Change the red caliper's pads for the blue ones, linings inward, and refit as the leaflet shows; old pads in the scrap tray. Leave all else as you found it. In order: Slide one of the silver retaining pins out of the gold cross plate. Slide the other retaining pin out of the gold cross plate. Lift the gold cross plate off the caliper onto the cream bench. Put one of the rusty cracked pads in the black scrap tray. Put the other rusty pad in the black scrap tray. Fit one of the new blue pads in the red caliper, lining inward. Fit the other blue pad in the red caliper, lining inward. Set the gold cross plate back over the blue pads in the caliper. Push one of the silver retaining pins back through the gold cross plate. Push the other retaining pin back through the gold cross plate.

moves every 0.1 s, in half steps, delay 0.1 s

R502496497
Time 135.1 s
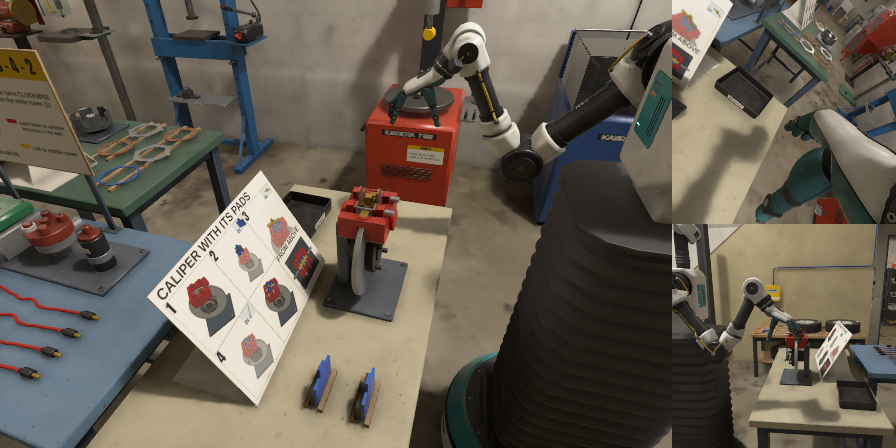C538 R547609495500600500405500530096t515488623i521606624m504606625r487607622l472604602e610624465

Rm500498500
Ri498500500m500481499r500489501l500498501
Ri496500500m500456485r500458494l502476507
Ri495500500m502445462r502436467l506446496
Rm502458456r503449447l507439468
Ri498500500m502482468r502476456l504462454
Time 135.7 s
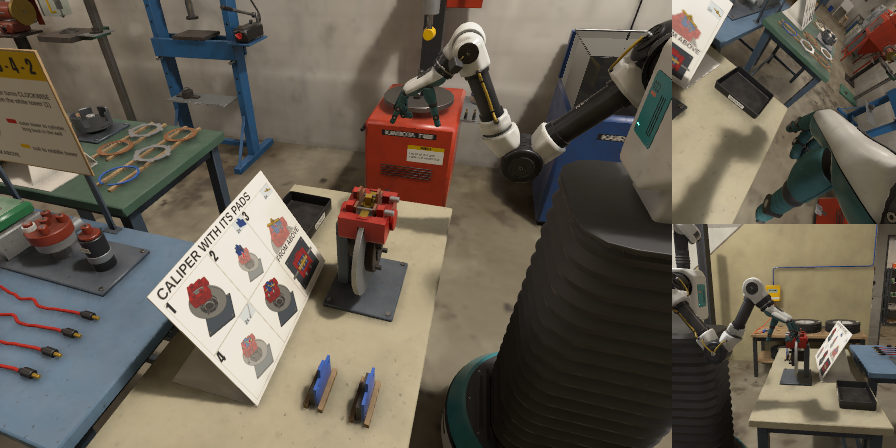C538 R547609495500600500405500530073t515488623i516605624m505548591r489543591l477550598e610624465

Rl502488463
Rm500499494l500500483
Rm500500496r500501495l501500494
R501490498r500500498
R501476498r500500498e502480504
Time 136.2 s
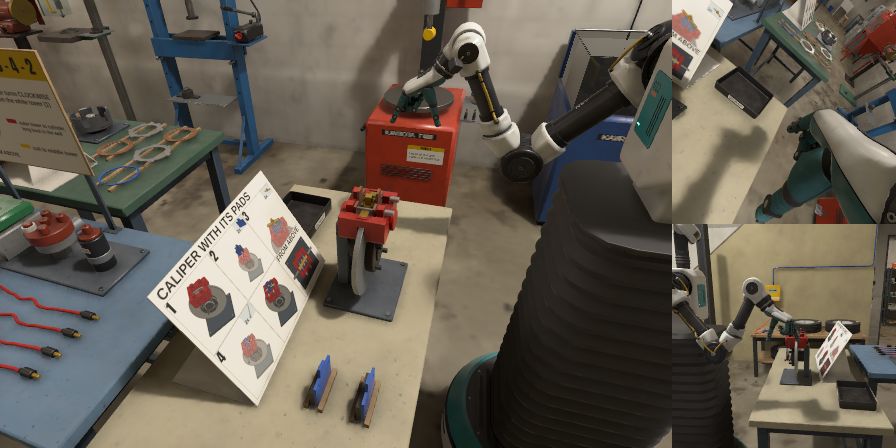C538 R547609495500600500405500530072t515488623i516605624m506544575r490540568l479539560e610624465

R501456498r500500499e503460502
R500442496e504444500
R501442494e504444500
R502452497e507452500
R501464498e513460501
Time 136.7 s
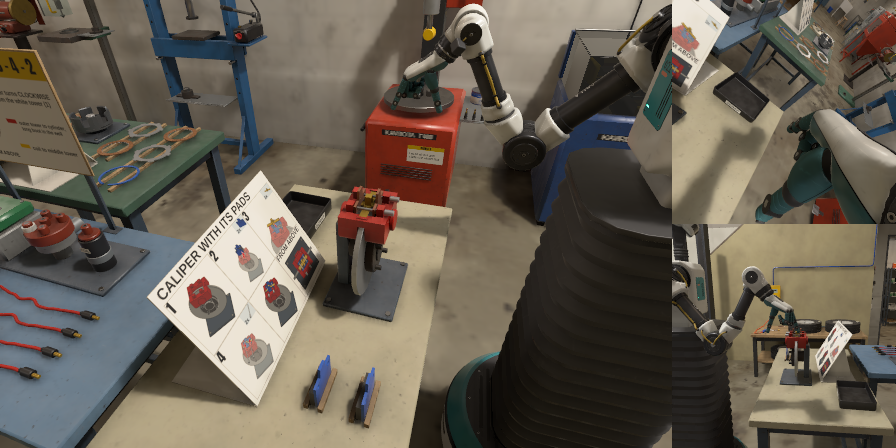C538 R547597495500600500405500530072t515488623i516605624m506544575r490540567l479539559e610612465

hold
hold
hold
hold
hold
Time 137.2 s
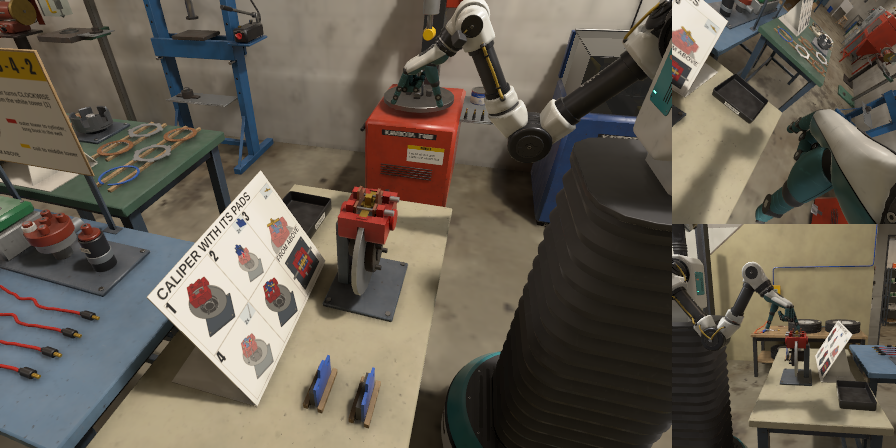C538 R547596495500600500405500530072t515488623i516605624m506544575r490540567l479539559e611610465

hold
B499499502
B498498508
B495496516
B493494524
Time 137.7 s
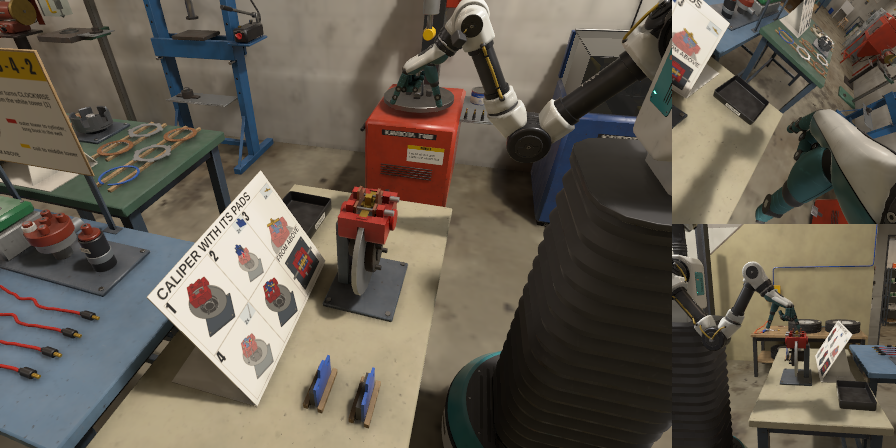C538 R546596493500600500404500528072t515488623i516605624m506544575r490540567l479539559e611610465

B490491532
B488489540
B486486548
B484485554
B482483560
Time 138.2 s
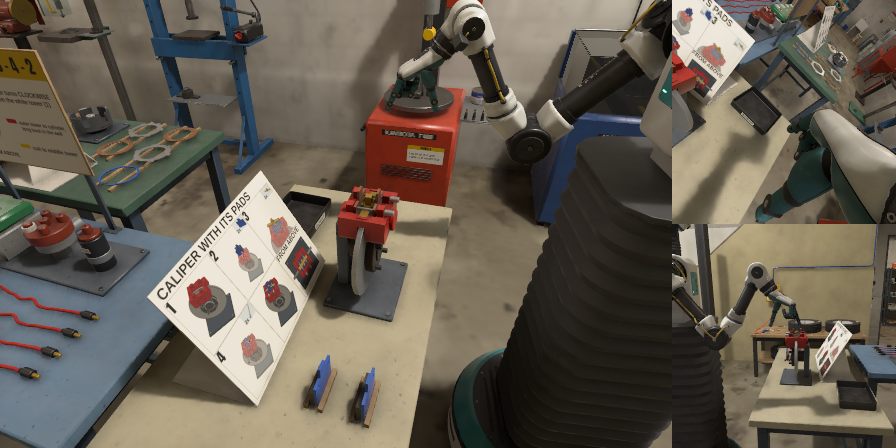C538 R542596483500600500401500516072t515488623i516605624m506544575r490540567l479539559e610610464

B481481567
B480479571
B478478576
B477477581
B476477583
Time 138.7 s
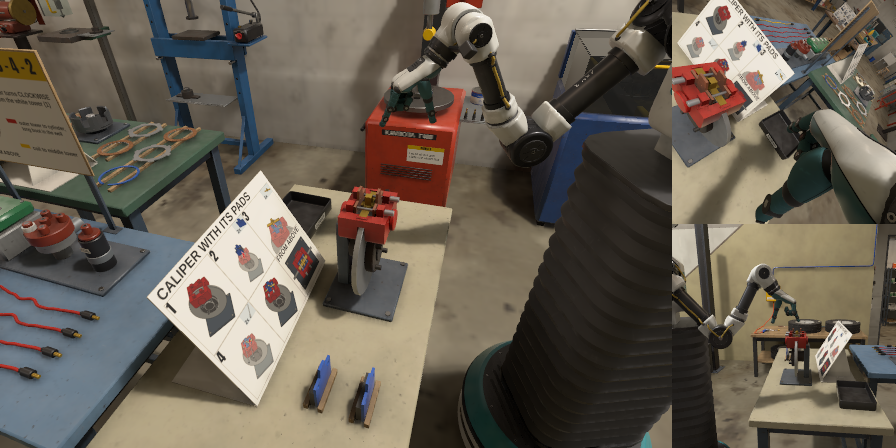C538 R536596460500600500401500488072t515488623i516605624m506544575r490540567l479539559e607610459

B475475587
B475475587
B475474589
B475474589
B475474589
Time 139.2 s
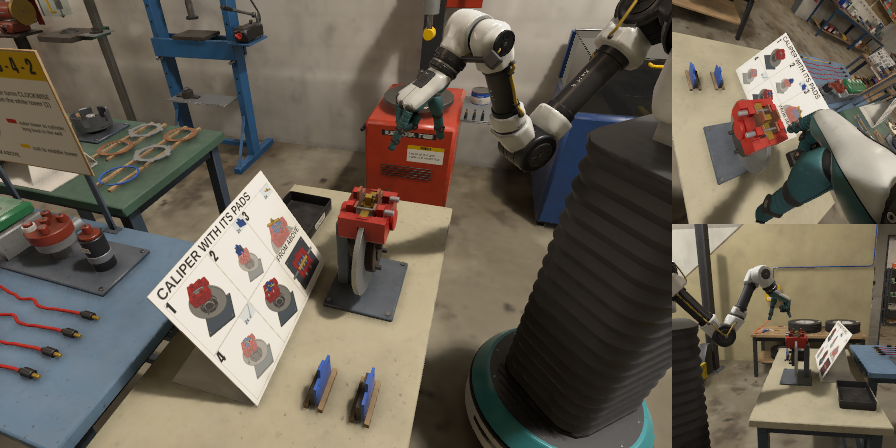C538 R538596433500600500409500458072t515488623i516605624m506544575r490540567l479539559e605610453

B475475588
B476476584
B477477581
B478478577
B479479572
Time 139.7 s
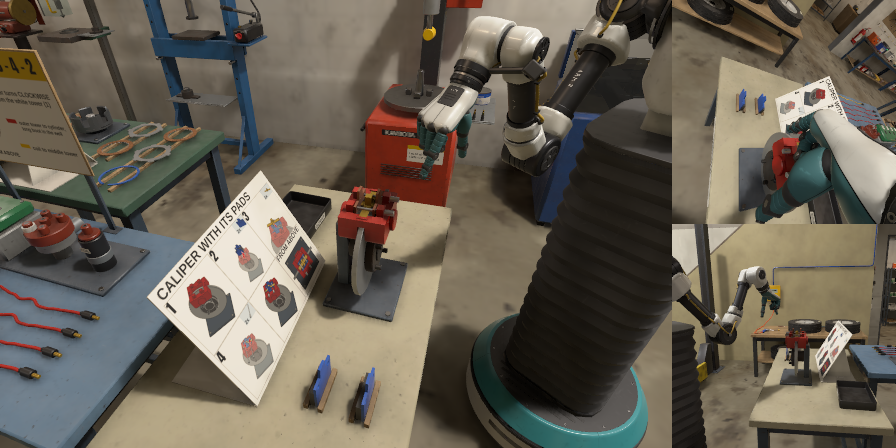C538 R547595410500600500424500435072t515488623i516605624m506544575r490540567l479539559e606610449

B480480569
B482482563
B483484557
B485486550
B488489542
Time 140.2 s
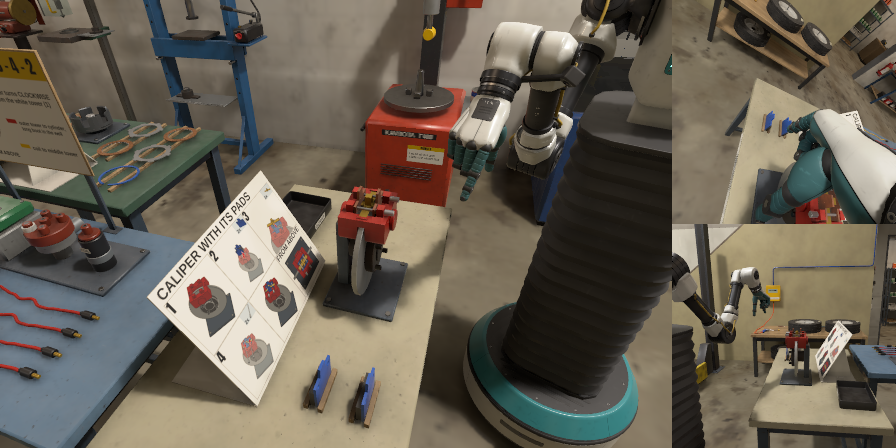C538 R558596394500600500440500420072t515488623i516605624m506544575r490540567l479539559e607610445

B490491534
B492493526
B494495519
B497497510
hold
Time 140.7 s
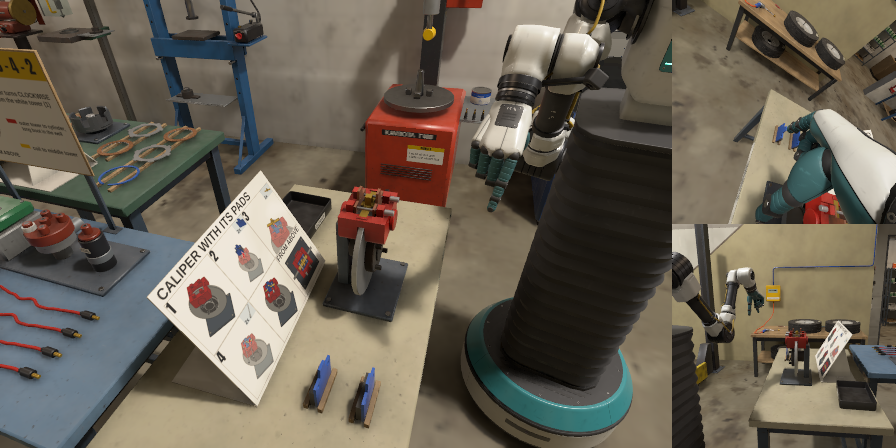C538 R564595388500600500449500414072t515488623i516605624m506544575r490540567l479539559e608610442

hold
hold
hold
hold
R488490509500498504500t500505501i500495501
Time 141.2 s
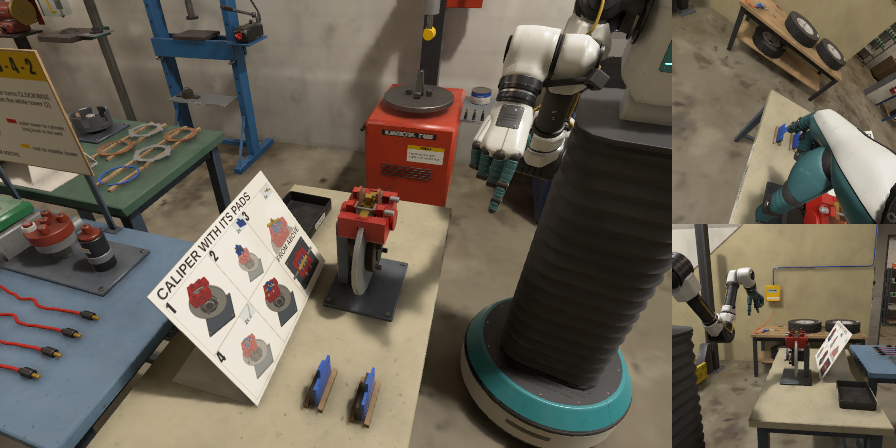C538 R564596388500600500449500414072t515488623i516605624m506544575r490540567l479539559e608610443

R469486517502498508500t500512501i500489501
R441490531505496515500t500513501i500487501
R420500542508492518500t500513500i500487500
R408508556508490523500t500512500i500487500
R406512563508488523500t500513500i500487500
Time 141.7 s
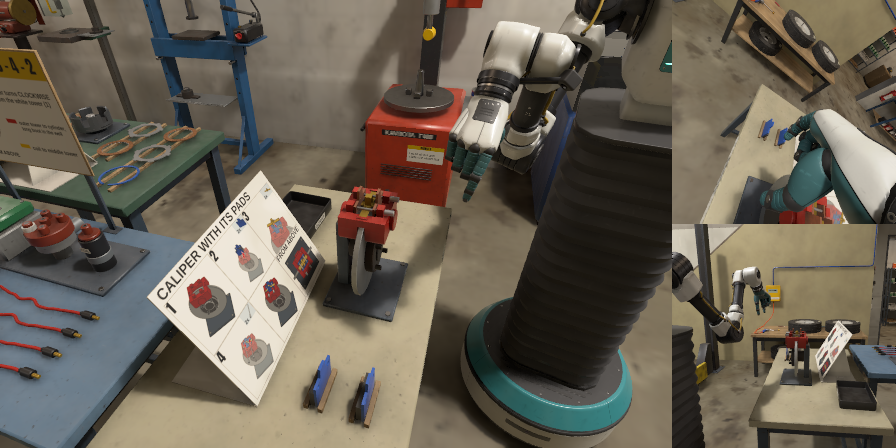C538 R549595395489599504453499412045t515505624i516587625m506544575r490540567l479539559e594608455

R408514567509488524500t500513500i500487500
R412516569510486522500t500512500i500488500
R420518567511486520500t500510500i500488500
R429522563511486518500t500508500i500491500
R450526547506488513500t500508500i499496500
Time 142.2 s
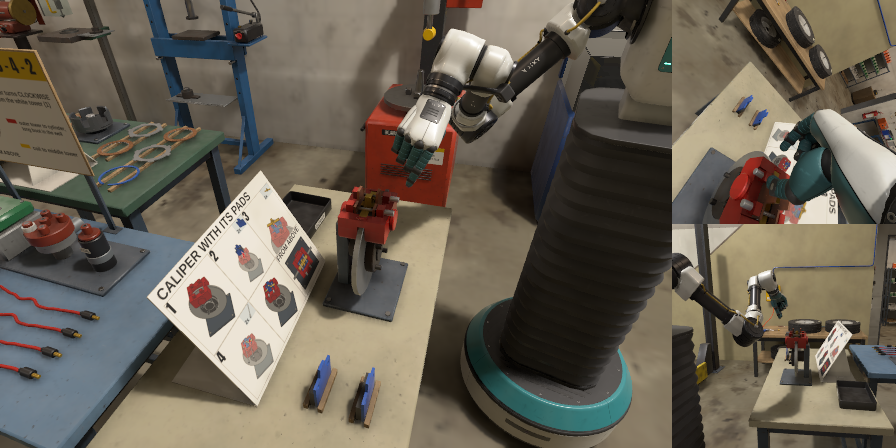C538 R527600411471595511463499407019t515522624i516568625m506544575r490540567l479539559e578600486

R471528530505492507500t500503500i499497500
R489518512t500504500
Rt500503499i500495499m500500499r500500499
Rt501511497i502488497m500500497r500500497l500501498
Rt500501500i500500501m500499500r500500499l500501500
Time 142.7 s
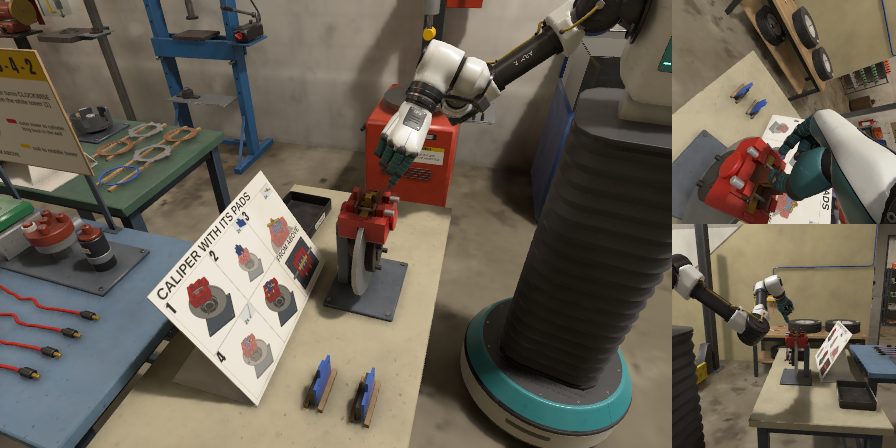C538 R523604415468594512467500406008t516530624i516562624m506544573r490540566l479539559e577597494

Ri499504501m500500501l500500501
hold
hold
R505494499i500501500
hold
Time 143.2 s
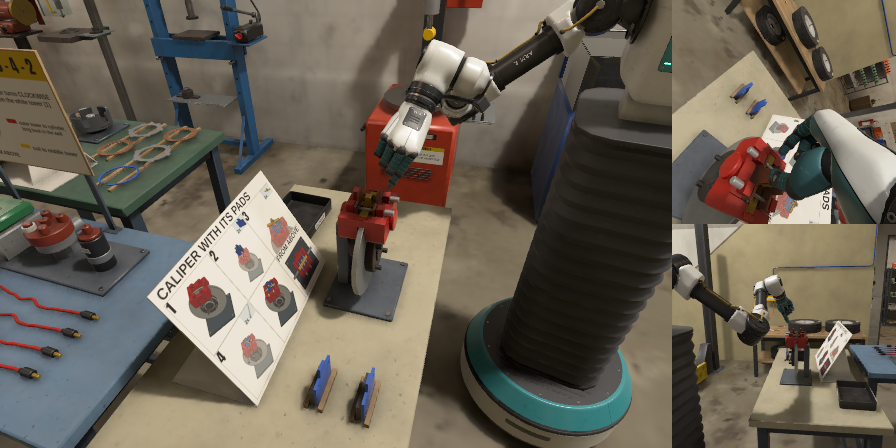C538 R523604415468594512467500406011t515529624i515565625m506544574r490540566l479539560e577597494

hold
hold
R501512494494500503500
R503530488488500505500
R503550483483500506500
R502556480480500507500
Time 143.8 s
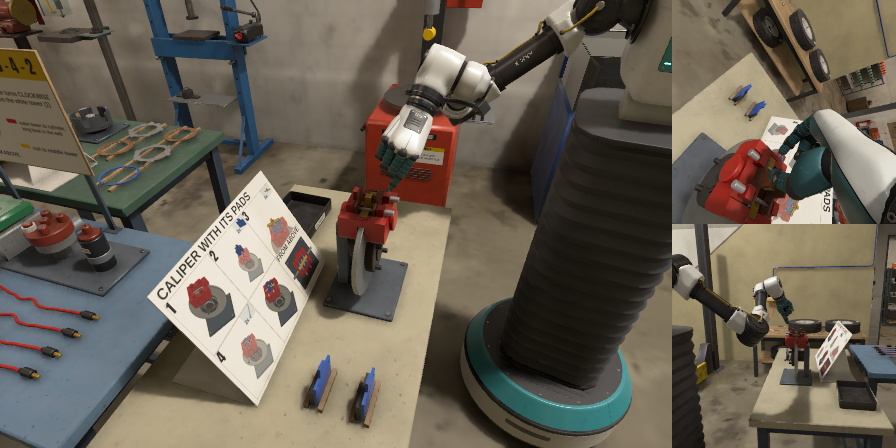C538 R523608414466594507467495406011t515529624i515565625m506544574r490540566l479539560e579599497

R503554483485500505500
R502544489491500504500
R503536495
R503532499
R503518499
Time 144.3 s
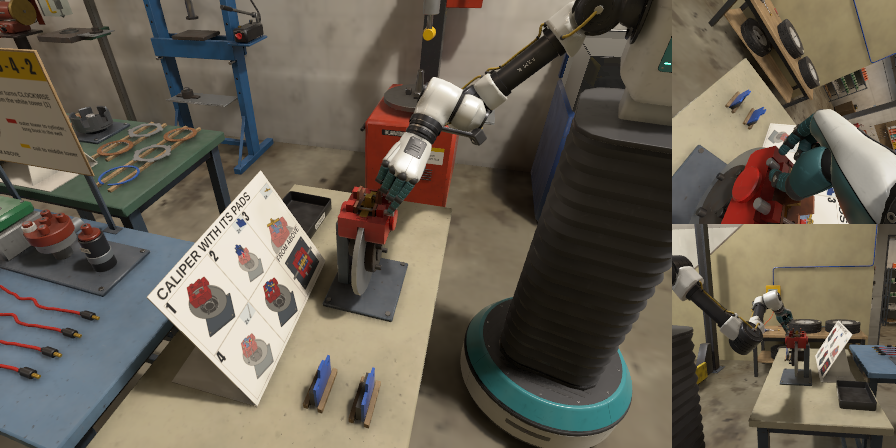C538 R523619411464593499467486407011t515529624i515565625m506544574r490540566l479539560e585605499

hold
hold
hold
Rt500505500i500495500
hold
Rt500505500i501495500
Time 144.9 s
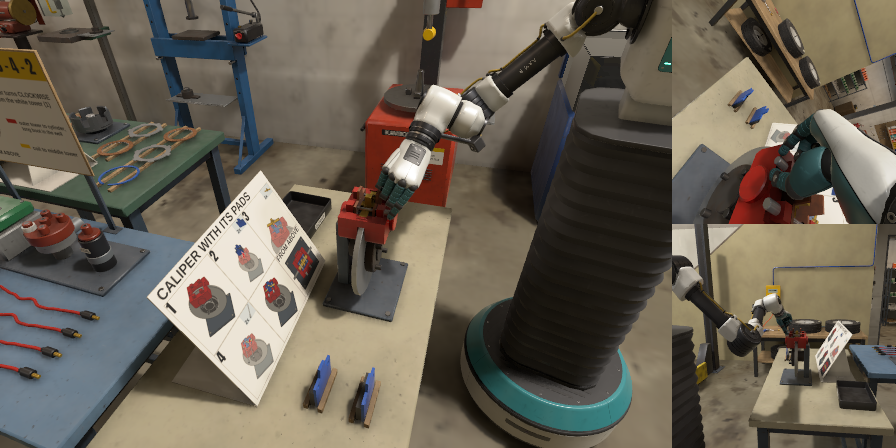C538 R523621411463593499467486407006t515532624i515562626m506544574r490540566l479539560e586605499

Rt500504500i501495500
Rt500504500i501495500
R503498499t500504500i500499500
Rt500501499i500497499
Rt500505498i501493497m500500498r500501499l500500499
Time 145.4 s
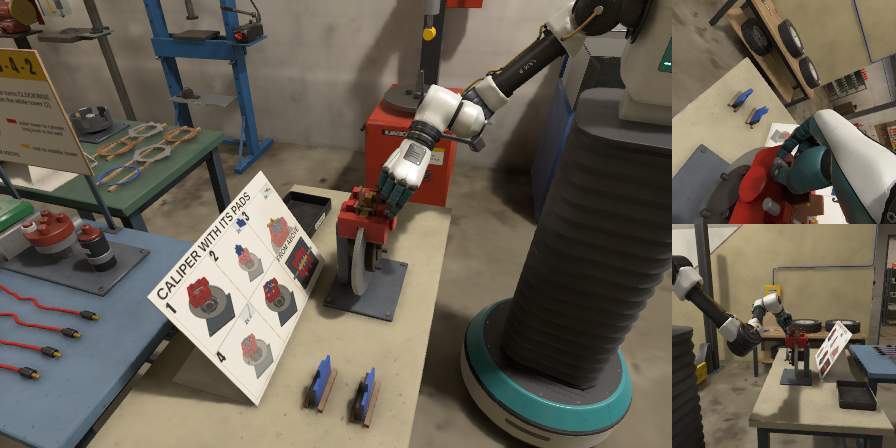C538 R523621411463593499467486407001t515536625i516559626m506544574r490540566l479539560e586605499

Rt500506498i501491497m500500497r500500497l501500497
Rm500500497
Rm500500497r500500497
Rt501506498m500500497r500500497l501500497
R508496498m500500497
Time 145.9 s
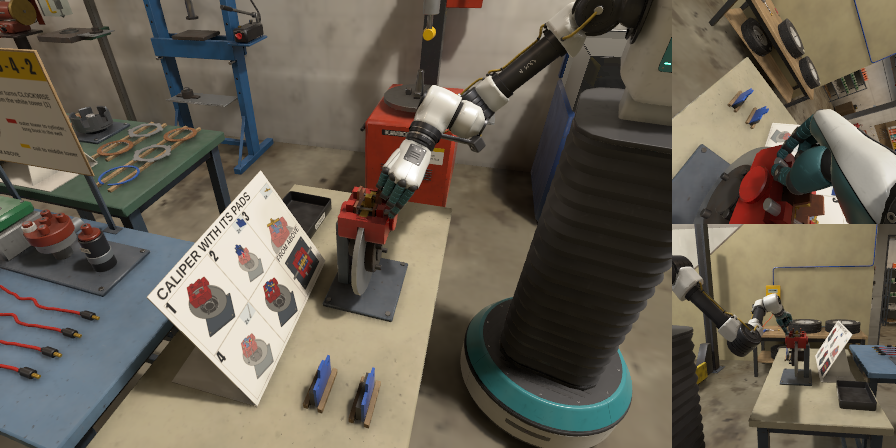C538 R523621411463593499467486407000t515536624i516558625m506544570r490540562l479539556e586605499

R519496495m500500497r500500497
R535498488m500500497l500501498
R552498482
R560498479m500500497r500501498
R560498479
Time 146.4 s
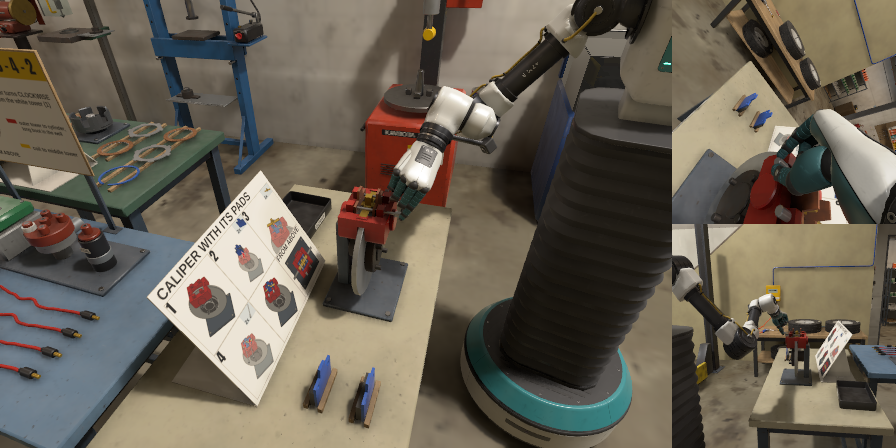C538 R531621408463593499467486407000t515535624i516558625m506544566r490540559l479540553e591611495

R550498481t501507498r500501499l500501499
R541500485
R527498490
Rr499502499
hold
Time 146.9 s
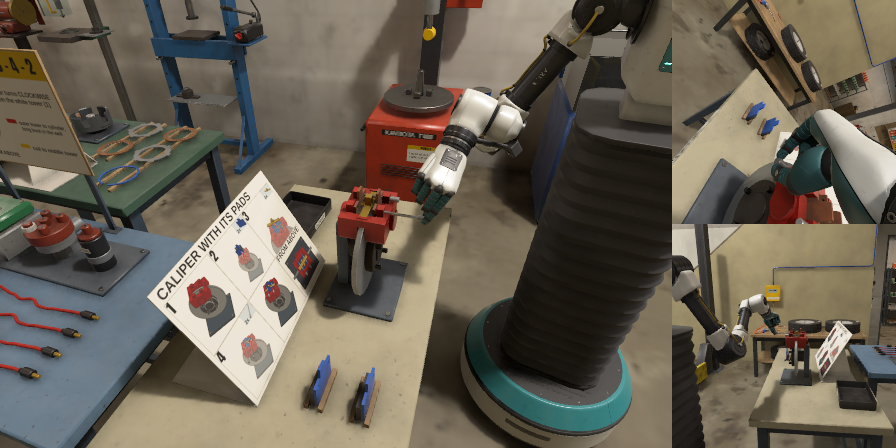C538 R539622405463593499467486407001t515535624i516557625m506544565r490541558l479541552e599616489

R503498499
hold
Rt501505499i501495499
Rt500502500i500498500
Rt500499500i500501500
Rt500497500i500503500
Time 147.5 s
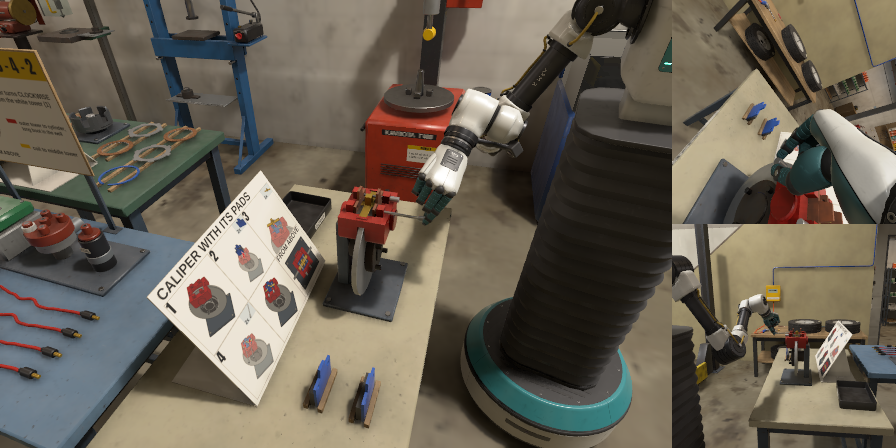C538 R539622405463593499467486407001t515535624i516558626m506544565r490542557l478541552e599616489

Rt500495499i499505499
Rt500495500i499506500m500499504r500500503l500498502
Rm500499505r500500504l501498503
Rm500500504r500500504l500499506
R501494498m500500502r500500503
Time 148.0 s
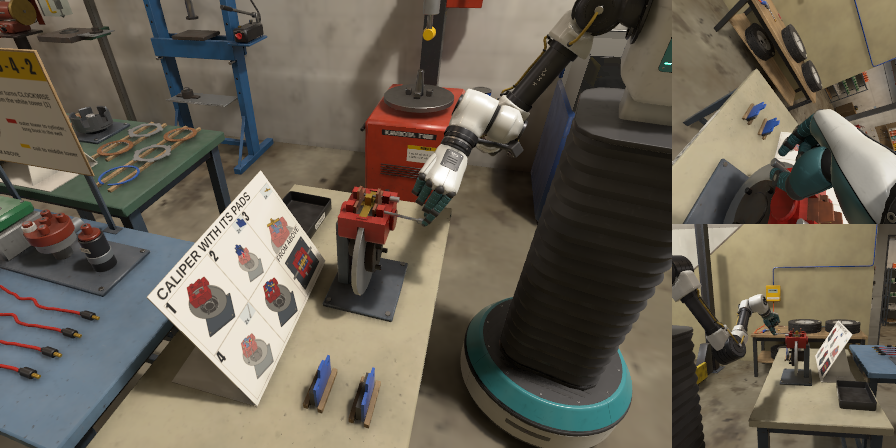C538 R539622405464593499467486407010t515529624i515565626m506543569r490542560l479539555e599616489

R503480499m500500502r500498504l500500503
R502464501m500500502r500498504
R496460507503500499500m500500502l501500501
R487468518505500499500m500500502
R474480538512502495500m500500502
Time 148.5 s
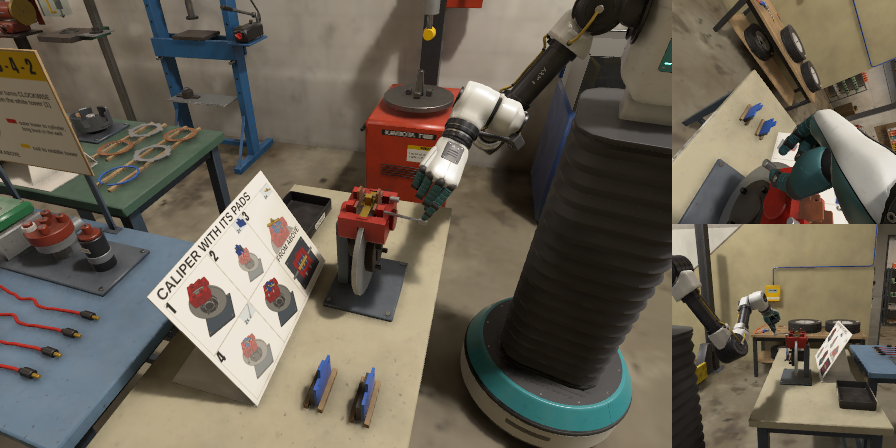C538 R539617406464593500467487406010t515529624i515565626m507543571r490540566l479539559e594613489

R463488557517500494500m500500502
R455494566520500493500m500500502
R455498566520500493500
R467508550516500493500
R480518530509500496500
